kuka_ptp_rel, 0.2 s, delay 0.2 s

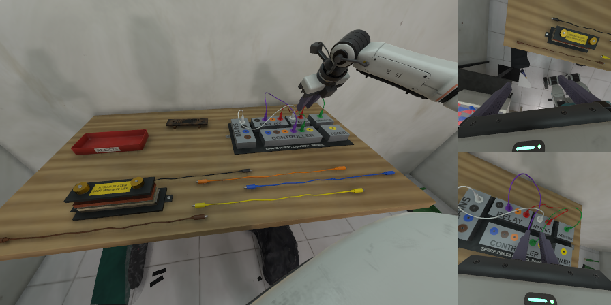R joints 124 81 -114 93 -108 74 23, 528 -584 154, 48 -30 -82, -24 -95 20, 26. L joints -19 136 36 92 134 -96 27, 410 326 287, 0 0 -100, 0 -100 0, 128. Torso joints 322. Base. Head -29 42. Camera 144 -40 439, 66 -36 -66, -48 -88 0

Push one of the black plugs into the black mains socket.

R: PTP_REL {A1 0.30, A2 -2.77, A3 0.85, A4 1.01, A5 2.58, A6 5.51, A7 -3.89}
